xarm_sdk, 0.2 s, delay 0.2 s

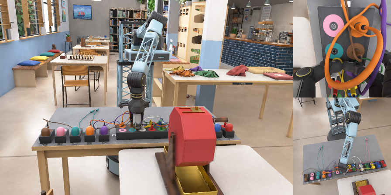R 839 -224 54, -1 5 -100, -98 19 2, 0, tips 0 -11 158, 30 99 174, 0 9 161, -30 95 176. Base. Camera 1984 -549 614, -91 29 -31, 30 95 4
arm.set_servo_cartesian([839.4, -224.0, 54.2, 179.0, 2.7, -100.9])
arm.set_gripper_position(0)
arm.move_thumb(0.0, -10.7, 158.3)
arm.move_index(30.3, 99.2, 174.3)
arm.move_middle(0.0, 8.6, 161.1)
arm.move_ring(-30.3, 95.1, 176.3)
base.move(0.0, 0.0, 0.0)

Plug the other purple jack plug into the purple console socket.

arm.set_servo_cartesian([848.0, -225.6, 55.0, 179.1, 2.7, -100.9])
arm.set_gripper_position(3)
arm.move_thumb(0.0, -6.9, 155.6)
arm.move_index(30.3, 94.2, 176.3)
arm.move_middle(0.0, -1.0, 155.9)
arm.move_ring(-30.3, 94.9, 175.6)
base.move(0.1, 0.0, 0.0)
